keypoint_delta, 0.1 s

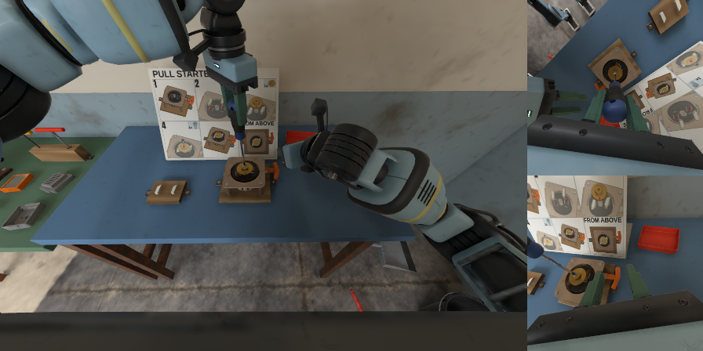R 68 317 358, -29 62 73, 93 0 37, 40. L -62 217 363, 2 100 1, -63 0 77, 33. Base. Head 0 50. Camera 474, 0 76 64, 100 0 0

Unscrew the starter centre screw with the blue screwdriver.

R500501500 L501500500491500472505500521 B500500500
